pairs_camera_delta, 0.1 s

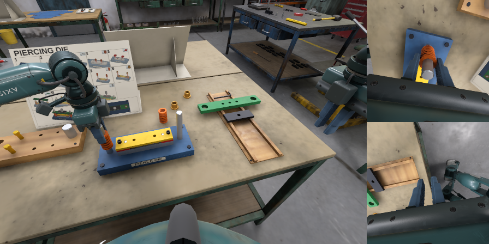R 331 8 386, 1 74 68, 26 65 -71, 15. L -244 38 498, 1 73 69, -26 -66 70, 33. Base. Head 0 43. Camera 482, 0 -73 -68

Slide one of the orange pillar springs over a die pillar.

R: position x=+0 y=+0 z=+0 | L: position x=+0 y=+17 z=+16 rotation rx=+0.1 ry=+0.0 rz=-0.1 grip=-32 | base forward=+0 left=+0 turn_left=+0.0
